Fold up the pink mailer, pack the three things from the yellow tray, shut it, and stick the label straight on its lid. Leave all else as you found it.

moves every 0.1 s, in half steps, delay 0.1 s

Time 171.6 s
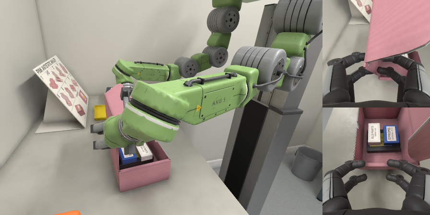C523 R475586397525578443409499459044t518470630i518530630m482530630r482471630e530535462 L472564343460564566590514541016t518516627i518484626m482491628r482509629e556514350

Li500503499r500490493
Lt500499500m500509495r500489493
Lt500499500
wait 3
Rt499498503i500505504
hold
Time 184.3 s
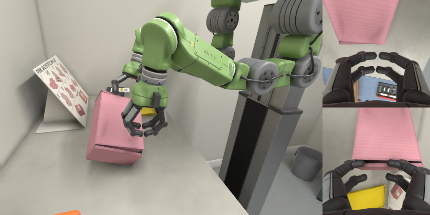C523 R467560405475590465414463465045t519469632i518530630m482529631r482471630e544533463 L488562349484599503591514538000t519511631i518494631m482490631r482506631e568523373

Rt500502498 Lt500495500m500505500
Lt500499499m500502499r500498499
Rt499503498 Lt500498498i500505498m500504497r500495497
Lm500504497
Lt500497498
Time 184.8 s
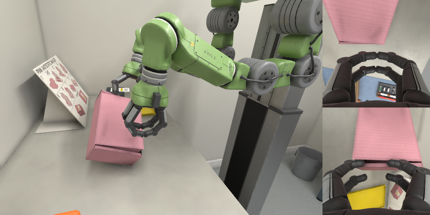C523 R467561405475590465414463465045t518469631i518530630m482529631r482471630e545533463 L488562349484599503591514538000t519508631i518495631m482493631r482505631e568523373

Rt500503498 Li500504498
R500502504 L496498504502502502500
R495506506502498498500i500501504 L479500510510504503500
R489512509499498492500 L462502514516506506500i500503498r500496498
R483518512497500488500t500504497 L450504517521506508500
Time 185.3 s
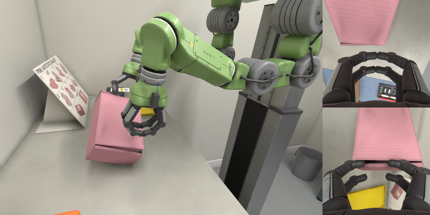C523 R467561405476590464414463465045t518470631i518531630m482529631r482471630e543533463 L485562350483598508592513537000t519508631i518496631m482493631r482505631e564522371

R476524516496500483500 L444506521525508511500t500498499m500503498r500497498
R472530517492498481500 L442506522527508513500
R470538519490498477500 L442504522527508513500
R470542519490498475500i500500503 L439504524527508513500t500498498
R472544519490498475500 L437504524527510513500
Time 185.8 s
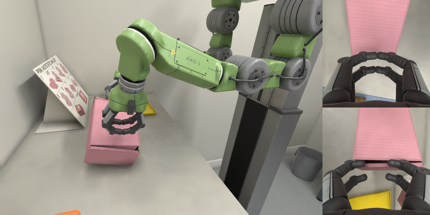C523 R460569409493589455408477468045t519470631i518531630m482529631r482471630e533531465 L470564356476592531593513533000t519508631i518495631m482493631r482505631e554520366

R474546518488498475500i500499504 L438506522527510513500
R476546516488500477500 L440506522527508513500t500499499i500502498
R479546514490498479500t499504497 L442506522527508513500
R485542513492498481500 L442504522527508513500m500502498r500498498
R489536511494498483500 L444504523527508513500
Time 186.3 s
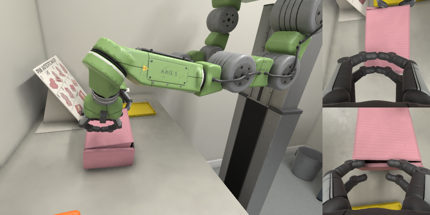C523 R453581413513582444405494470045t518470631i518530631m482529631r482471630e519528467 L453566363471579554595515529000t519508631i518495630m482493631r482505631e541517359

R491528509495498487500t500505497 L448504521523506512500
R495518506499498492500i500499503 L456504518519506510500
R500510504502498496500 L471502513513504507500
Rt500501500 L489500507
Rt500497502i500504502
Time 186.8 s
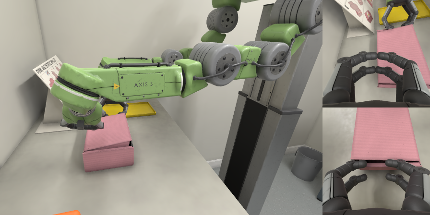C523 R451586414522577440405503469035t518474628i518526631m482529631r482471630e513526467 L441567367469566568595517526000t519508631i518495630m482492630r482505630e531513355

Ri500506502
Rt500497502i500506502 Le496518498
Ri500507502
hold
Ri500507501
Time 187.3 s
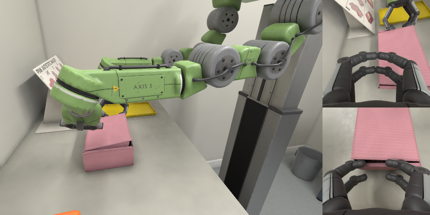C523 R452587414522577440405503469040t518471630i518527631m482529631r482471630e513526467 L441567367469566568595517526000t519508631i518495630m482492630r482505630e531514355

Ri500508501 L503508508
L502528518500498500500
Ri500508502 L499544526
Rt501498501i500508502 L499548526500498500500
L500540520
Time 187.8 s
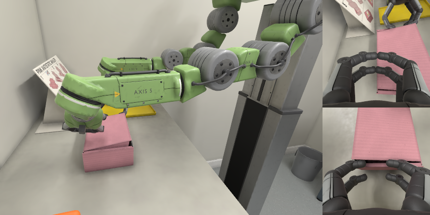C523 R452587414522577440405503469041t518472630i518529630m482529631r482471630e513526467 L441573371468566568595517527000t519508631i518495630m482492630r482505630e531518357

L503530512
L502520504
Ri500507503 L502516502
Rt499501500 L504516502m500502499
L506516503r500498499
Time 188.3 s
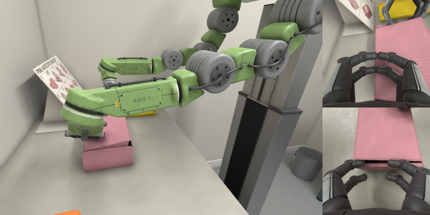C523 R452587414522577440405503469045t519470631i518531630m482529631r482471630e513526467 L440579373468566568595517528000t519508631i518495630m482492630r482505629e530519357

hold
Rt500501499i500505503
Lm500502499r500499500
Ri500504503
R500500500498502502500
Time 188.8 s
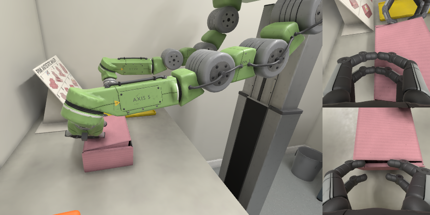C523 R452587414522577440405503469045t519470631i518531630m482529631r482471630e513526467 L440579373468567567595517528000t519508631i518495630m482492630r482505629e530518357

R500500500488502499500
R500500500480500494500t500501499
R498500500477500494500i500503502
R498500498475502493500 Lm500502499
R500500498475502493500i500502501 L506516503
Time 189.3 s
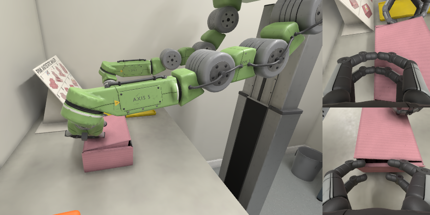C523 R452587414525566429405502469045t519471630i518532632m482529631r482471630e510526470 L440579373468567567595517528000t519508631i518495630m482492630r482505628e530518357

R500498498477500494500
R498494500480500494500i500501500 Lm500502499
R498492500488500497500i500500499 Lr500500501
Ri500499498 Lm500502499r500500501
R502496496498500502500i500499499
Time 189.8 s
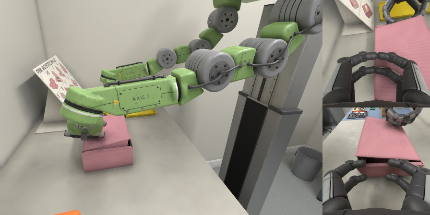C523 R451586414527552419405502469046t519471630i518532632m482529631r482471630e506525472 L440579373469567567595517528000t519508631i518495630m482492630r482504628e530518357

Ri500498499
Ri500498499
Lm500502499r500501501
hold
R502500500
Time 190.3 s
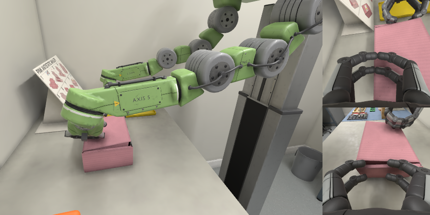C523 R452586413527551419405501469043t519471630i518530630m482529631r482471630e506526472 L440579373468567567595517528000t519508631i518495630m482491630r482504628e530518357

hold
R499494506
R496486516502500500500
R494478521508500505500 L510500505502498502500e512518505
R492474519515502514500 L513484511
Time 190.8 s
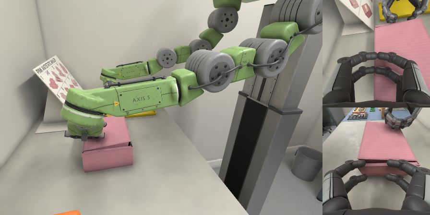C523 R451583416526553420405501469043t519471630i518530630m482529631r482471630e507525473 L440579373468567567594517528000t519508631i518495630m482491630r482504628e531520358

R491468513520504520500 L531472527502498502500i500502499
R495464512524504522500 L556466544502498502500
R495460512526504525500e537518490 L575476554
R495462512528506525500 L575486556
R493466509528506525500 L560502546
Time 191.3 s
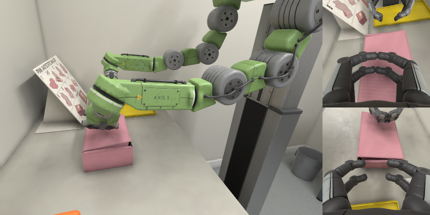C523 R447575420510573433405488472043t519471630i518530630m482529631r482471630e518528472 L453573384466566567594518530000t519508631i518495630m482492630r482506629e548531367

R489466507526506525500 L539514532r500499500
R487468509526504525500 L520514518m500502499
R489466509528504525500 L509508507
R491468509526506525500 Lr500498499
R495470508524506522500 Lm500502499
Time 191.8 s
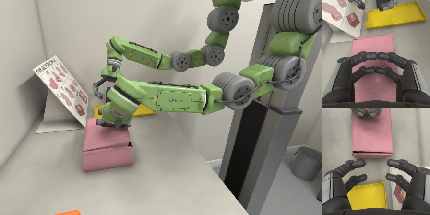C523 R443567423489587452408473472043t519471630i518530630m482529631r482471630e525528469 L458576388467566567594518530000t519508631i518495630m482492630r482506630e553534369

R497478506517502514500 Lm500503499
R500488502507500507500
hold
hold
hold
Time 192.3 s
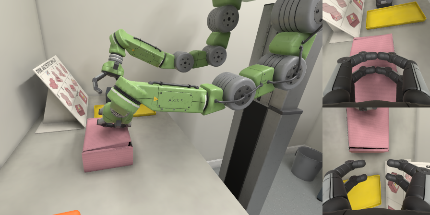C523 R442564423482589459410469471043t519471630i518530630m482529631r482471630e526528468 L458576388467566567594518529000t519508631i518495630m482492630r482505629e553534369

hold
R504500500
R506500501
hold
hold
Lt500499499
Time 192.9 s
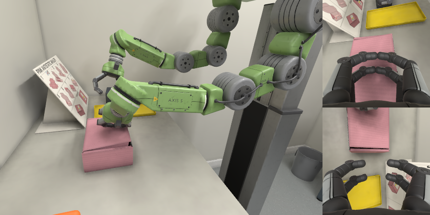C523 R443565423483589459410469471043t519471630i518530630m482529631r482471630e526529468 L458576388467566567594518529000t519508630i518495630m482492630r482505629e553534369

hold
L502500500
L502504500r500498499
L502508500
L502510500
L502514500
L502520500
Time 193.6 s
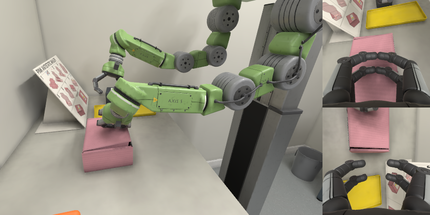C523 R443564424482589459410469471043t519471630i518530630m482529631r482471630e526529468 L458576388466566567594518529000t519509630i518495630m482492630r482505629e553534369

L502524500
L500500500
L502500500
hold
hold
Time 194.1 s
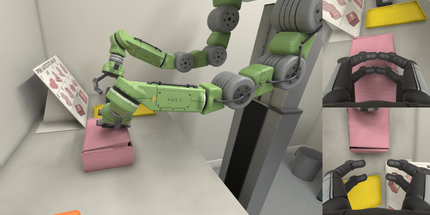C523 R443565423483589459409469471043t519471630i518530630m482529631r482471630e526529468 L458576388467566567594517530000t519509630i518495630m482492630r482505629e553534369

hold
Lm500502499
L504500500r500499500
R504508496493498493500 L504490500498498500500t500504500i500496500m500496500r500505501
R507518493485498484500 L506476503496498500500t500514501i500484501m500485501r500517502
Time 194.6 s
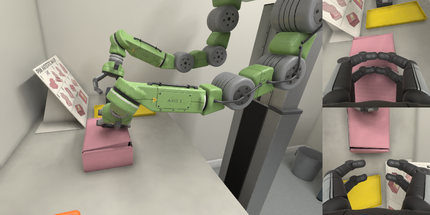C523 R443565423483589458409469471043t519471630i518530630m482529631r482471630e526528468 L458576388467566567594517529000t519509630i518495630m482492630r482505629e553534369

R509526491478496480500 L509472507486496499500t500520501i500475501m500478500r500525501
R511528489474494477500 L515480514476494498500t500518501i500477500m500480500r500523500
R513532489474494475500 L518488518468494497500i500486500r500514500
R511530489474496475500 L518492518464492498500m500495500
R511530489474496475500 L518496518464492498500r500501500
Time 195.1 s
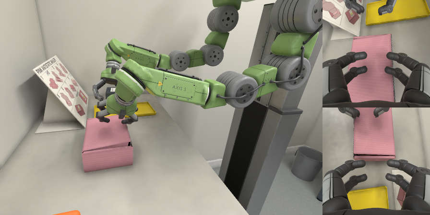C523 R446572420502581441406482472043t519471630i518530630m482529631r482471630e520527470 L461572390465578552593522530044t519530632i518471631m482470631r482530630e559534375

R511530487474496475500 L518498518464490496500
R511532487474494475500 L519496516464490496500t500499499m500501500
R511532487476496478500 L519498516462490496500
R511532487480496482500 L515506514464492494500i500501500r500499500
R512536485485498486500 L509516511466492495500
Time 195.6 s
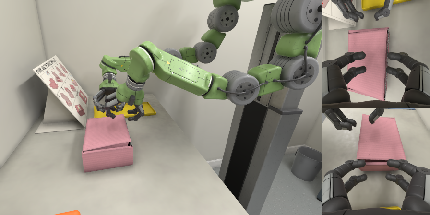C523 R449580416521563425405497470043t519471630i518530630m482529631r482471630e510525472 L465572393464591520591529530044t519530631i518470631m482470631r482531630e563534383

R507534487491500491500 L506530505471492493500
R507532491 L500538502473492491500
R505526494 L498536500477492494500
R504520498 L498532500479492494500
R506518501502500500500 L500520498
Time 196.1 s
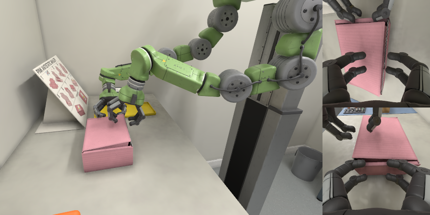C523 R449587413525556421405500470042t519470630i518528629m482529631r482471630e506525471 L465580394469595495590531529043t519530631i518471631m482470631r482530630e560535388

Rt500500501i500501502
Ri500501502
Rt499500502 L498502500500500500500
Ri500502503
hold
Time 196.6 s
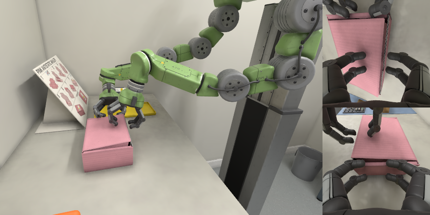C523 R449587413524557421405499470042t519470630i518528629m482529631r482471630e505525471 L465582393470595491590531529043t519530631i518471631m482470631r482530630e559535388

Ri500503503 L494500499
Rt500501502 L488500497
Ri500504503 L484500494
Rt500501502 L486500497
L492502497
